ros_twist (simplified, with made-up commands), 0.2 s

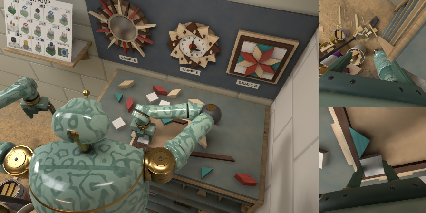R 341 -158 73, 1 0 -100, -30 -96 0, 54. L 402 336 155, 1 0 -100, 0 -100 0, 110. Base. Camera -289 -239 1136, 61 1 -79, 2 -100 1

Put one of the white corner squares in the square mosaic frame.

right_twist: {linear: {x: -0.004, y: 0.010, z: -0.037}, angular: {x: 0.00, y: 0.00, z: 0.00}}
right_gripper: {position: 0.044}
left_twist: {linear: {x: 0.000, y: 0.000, z: 0.000}, angular: {x: 0.00, y: 0.00, z: 0.00}}
left_gripper: {position: 0.110}
cmd_vel: {linear: {x: 0.000, y: 0.000}, angular: {z: 0.00}}
